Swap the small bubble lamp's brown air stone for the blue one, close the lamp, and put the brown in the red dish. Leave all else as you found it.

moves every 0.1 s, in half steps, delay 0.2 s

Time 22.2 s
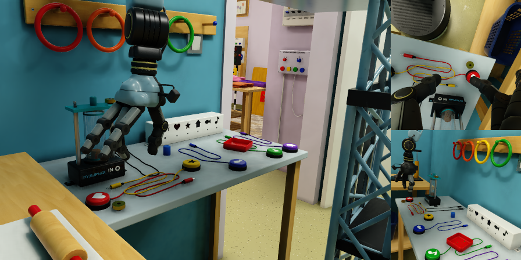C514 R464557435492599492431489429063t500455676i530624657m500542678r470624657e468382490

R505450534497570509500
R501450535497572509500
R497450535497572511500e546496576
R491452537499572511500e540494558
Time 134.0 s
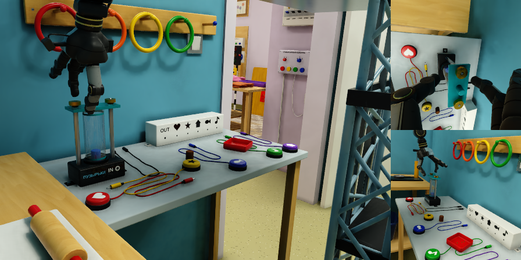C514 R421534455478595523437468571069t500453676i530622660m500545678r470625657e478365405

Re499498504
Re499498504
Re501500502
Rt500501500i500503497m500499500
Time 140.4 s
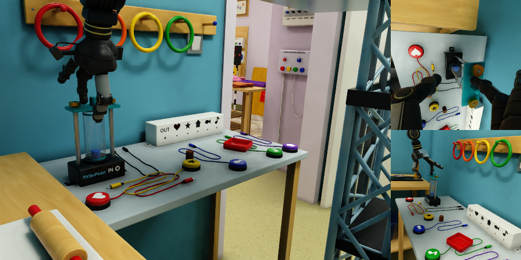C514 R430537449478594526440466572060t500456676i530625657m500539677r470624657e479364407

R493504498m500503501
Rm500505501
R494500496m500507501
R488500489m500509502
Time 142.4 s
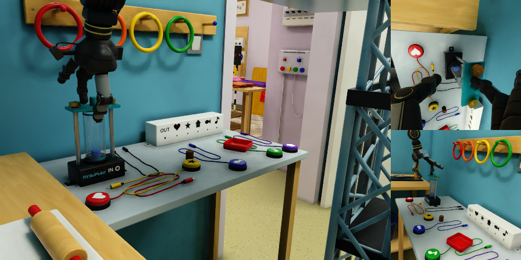C514 R430538450478594526440466572064t500455676i530625657m500543678r470624657e478364408

Rm500496500
hold
R482502485
hold
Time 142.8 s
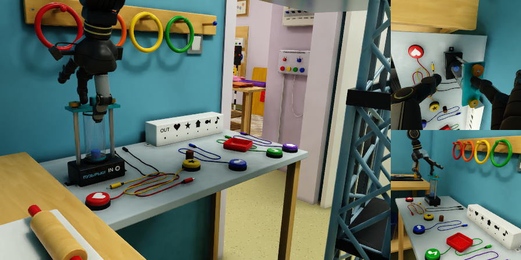C514 R430538450478594526440466573064t500455676i530625657m500543678r470624657e479365406

R485500486t500498500m500497500
R492498488t500497500m500499500e496488527
R501494489m500499500e497480541
R509478495m500499500e507468535
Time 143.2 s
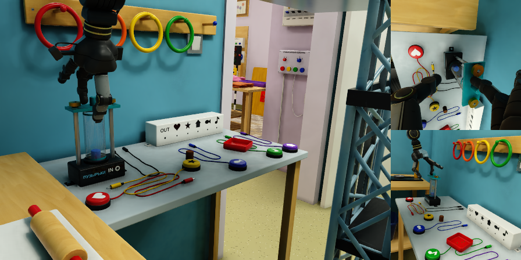C514 R431538449478594526440466572065t500455676i530625657m500544678r470624657e478364408

R520460502m500499500e521456527
R544452517m500502500e523442551
R561456533499498498500e519438584
R567478545497498497500e507454599
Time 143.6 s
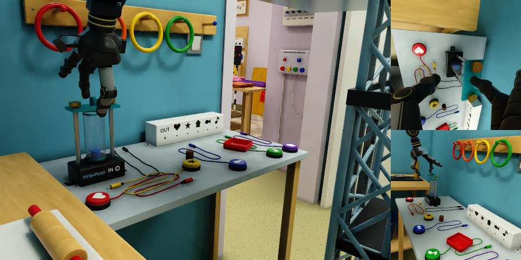C514 R435531449477594525437466570067t500453676i530625657m500543678r470624657e482355415

R569500545494498496500e497478594
R570512540494498494500e491492583
R572522546493496492500e486502585
R577532557493496492500e480514593
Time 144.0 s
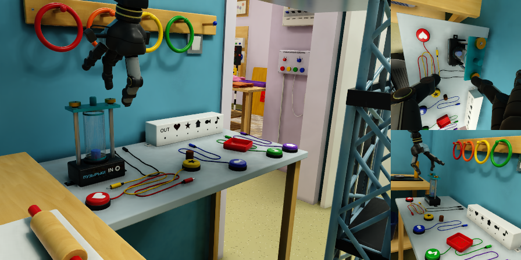C514 R449529458479595522436470570069t500453676i530625657m500545678r470624657e482349435

R580542564491494490500e474526601
R577548567488494489500e473536604
R573554569488494489500e472546602
R567556571488494489500e474552595
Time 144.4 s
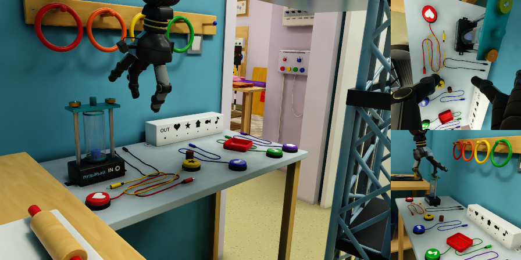C514 R466537471485598516431478569069t500453676i530625657m500545678r470624657e477354455

R563558570490494489500e479556602
R558562574490494489500e486562618
R557568576490494489500e494568630
R553574579491496490500
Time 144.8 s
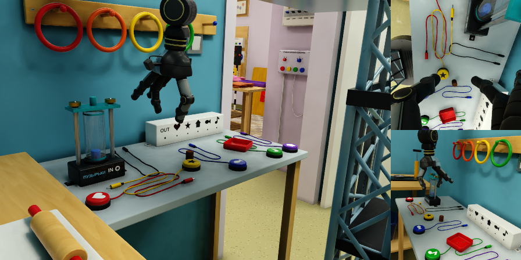C514 R479550485492599508427489567069t500453676i530625657m500545678r470624657e473366477

R549576579493496492500
R539572575496496495500
R531562563497498497500
R519548540
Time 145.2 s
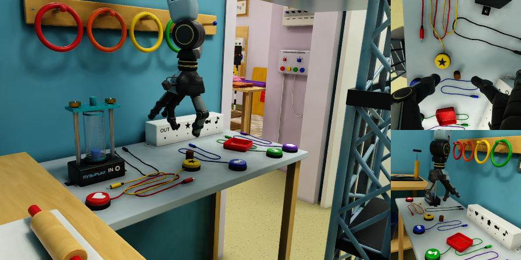C514 R489566501498600502424497565069t500453676i530625657m500545678r470624657e474382502

R509534520
R502520506
R501508502
hold
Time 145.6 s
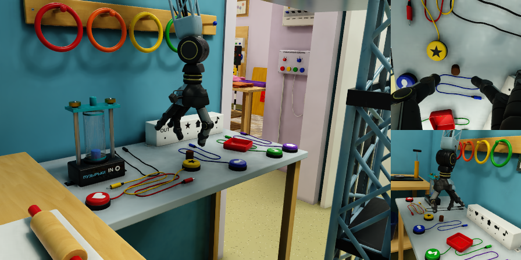C514 R492574507499600501424498565069t500453676i530625657m500545678r470624657e475390510

R500500500
hold
hold
R499516498t500502500m500498500
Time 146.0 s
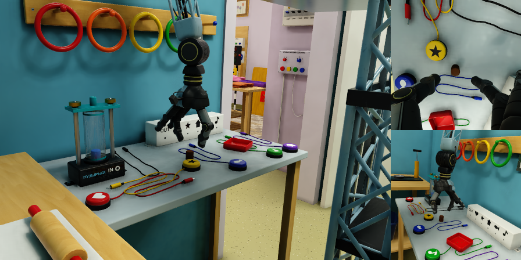C514 R492574507498600501424498565069t500453676i530625657m500545678r470624657e474390510

R497532497t500506500m500494500
R496538495t500509500m500491500
R497532497t500511500m500489500
R502526499t500512500m500488500
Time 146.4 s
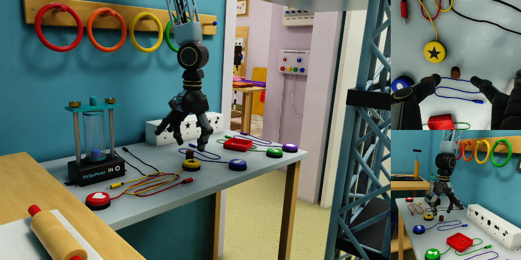C514 R492579507498600501424498565060t500457676i530625657m500541678r470624657e473396510

R500520500t500513500m500488500
R500512500t500513500m500488500
R500506500t500513500m500488500
Rt500512500m500488500
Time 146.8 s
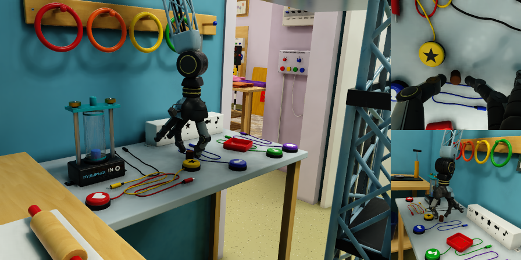C514 R492584506499600501424498565033t500470676i530625657m500527678r470624657e471400510

Rt500505499i500499501m500493498r500499500
Rt500508497i500495504m500487495r500496503
Rt500513494i500493506m500479490r500493506
R500498500t500514494i500493506m500478490r500493506
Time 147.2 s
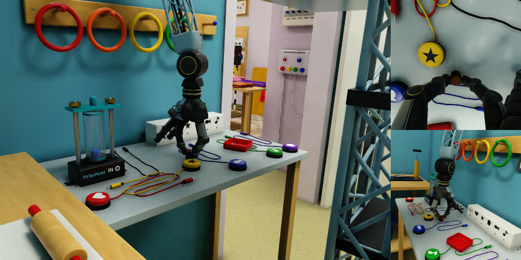C514 R492584506498600501424498565021t500477676i530624658m500521679r470621660e471401510

R500492500t500515494i500492506m500477490r500494505
R503482501i500492506m500477491r500494504
R508466506i500492506
R520454517500502500500i500492505r500497502
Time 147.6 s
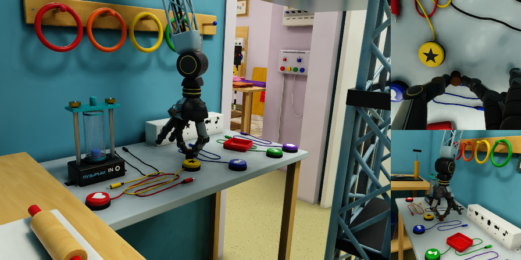C514 R492582507498600501424498565019t500478676i530614666m500520678r470611668e472399510

R545450536500508500500i500492505
R569456555500512500500
R581466568500518500500i500493504
R587474573500522500500
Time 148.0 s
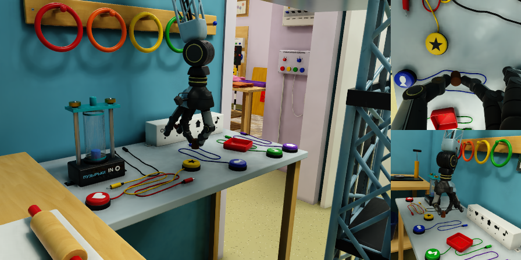C514 R500572513498600502427497569019t500478676i530605671m500520678r470605672e480389517

R591482571500522500500e582484585
R591486571500522500500i500496502e585488580
R589490572500522500500
R587494573500520500500
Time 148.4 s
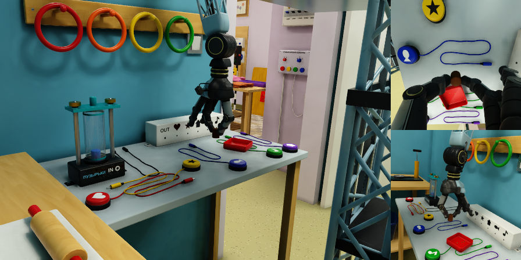C514 R519568529498600502439497579019t500478676i530600674m500520678r470605672e497386535

R581498566499514498500
R567502556499508498500
R543510534500504500500i500498500
R522518516
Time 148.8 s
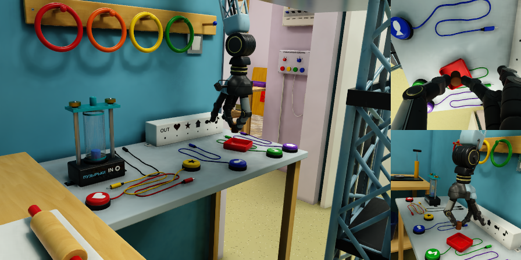C514 R534567541499600502447498585019t500478676i530598675m500520678r470605672e512384547

R506516506
R501508502502500499500i500498501
hold
hold
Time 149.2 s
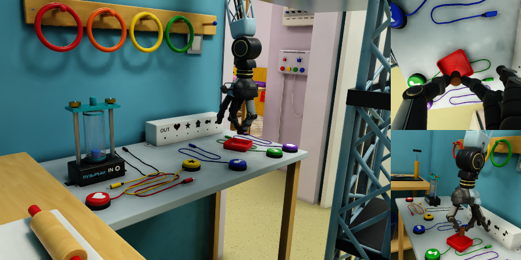C514 R538571545499600502448497586019t500478676i530596675m500520678r470605672e519387552

hold
R496516499
R494532500
R494542500
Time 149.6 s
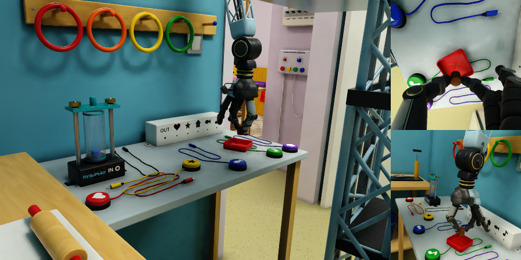C514 R538572545499600503449497586019t500478676i530594676m500520678r470605672e518389552

R496540501
R500532500
R500524500
R500516500
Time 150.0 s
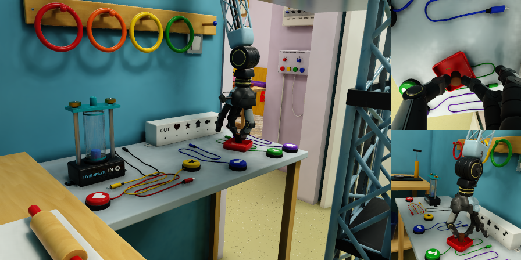C514 R537580544499600502449497586019t500478676i530594676m500520678r470605672e516397554

R500514500
R500510500
R500506500
R500502500
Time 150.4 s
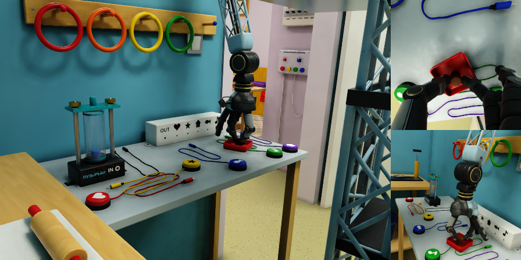C514 R537583545499600502448497586019t500478676i530594676m500520678r470605672e515401554

hold
R500502500
hold
Rt500511496m500483493r500502499
Rt500504499m500494498r500501500
R500500500t500499500m500500501
Rm500501500
Rt500499500
Rt500499500m500500499
Rt500497500m500502500
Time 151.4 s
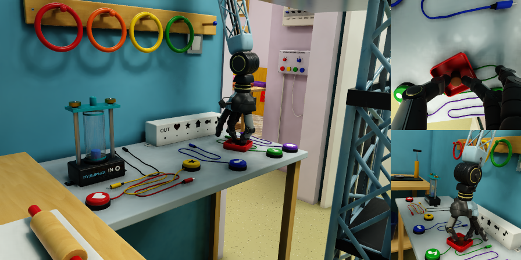C514 R537583545499600502448497586023t500476676i530594676m500523678r470605672e515401554

Rt500492500i500510495m500507500r500507495
Rt500492500i500517491m500508500
Rt500495500i500517491m500505500r500513490
Ri500516490r500511492
R500494500t500498500i500515489m500501500
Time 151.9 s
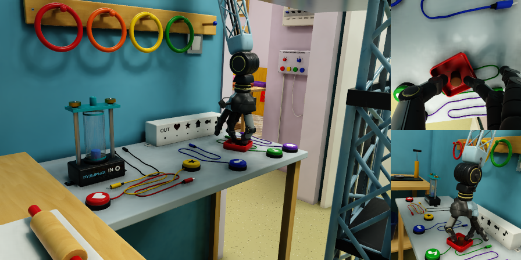C514 R537583545499600502449497586037t500469676i530608669m500529678r470608670e515401554

R500486500t500495500m500505500r500513489
R500470500t500491500i500508493m500508500r500509492
R499452498t500489500m500511500r500505496
R502430493t500488500m500512500r500505496
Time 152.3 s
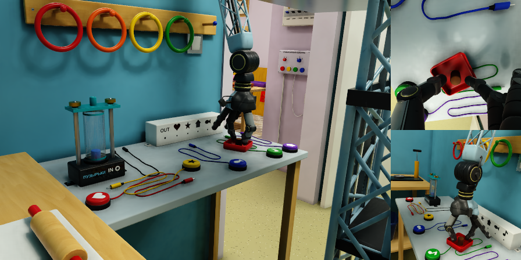C514 R537580545499600503449497586044t500465676i530623659m500533678r470619662e516398554

R509408482t500488500i500503497m500512500
R514396472t500487500i500504496m500512500r500503497
R519392462t500487500m500512500
R522400457t500487500m500512500r500503497
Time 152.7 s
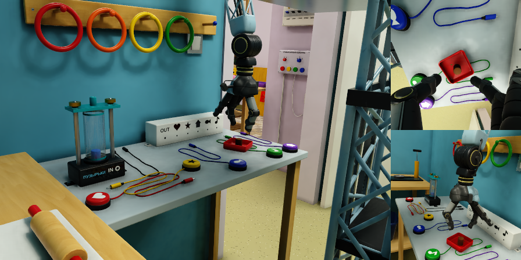C514 R539562542499600503448497586071t500452676i530622660m500547678r470622659e519379548

R520412458t500487500m500512500r500504496
R518434465t500487500m500512500e520432464
R513456475e513456475
R508476485e508476487
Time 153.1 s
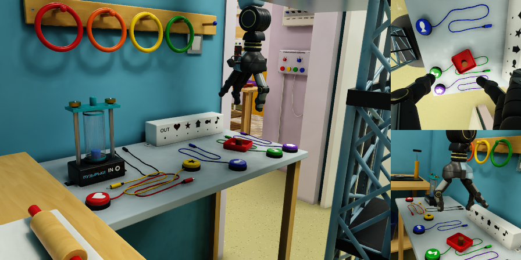C514 R543544533498600503448497586100t500438676i530622660m500561679r470622660e524360539

Rr500503497e505490496
hold
hold
R500500500
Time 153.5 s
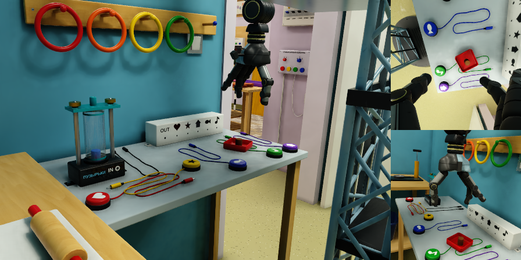C514 R544541531499600503448497586109t500433676i530622660m500565679r470621660e525357538

Rr500503497
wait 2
Rr500503497
hold
Rr500503497
Rr500503497
Rr500503497
Rr500507494
hold
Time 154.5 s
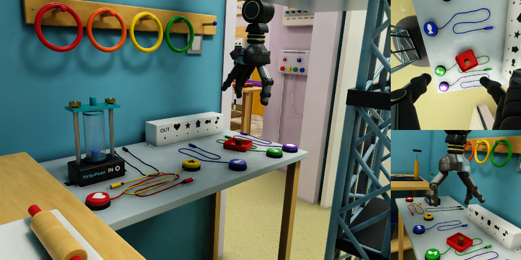C514 R544541531499600503448497586109t500432676i530622660m500565679r470617663e525357538

Rr500507494
hold
hold
hold
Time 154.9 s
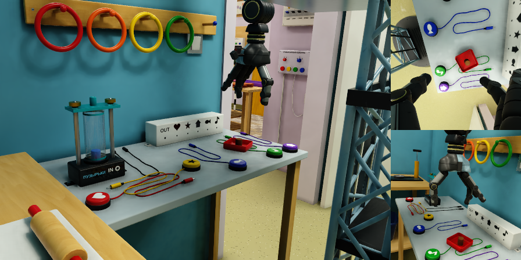C514 R544541531499600503448497586109t500432676i530622660m500565679r470624658e525357538

done
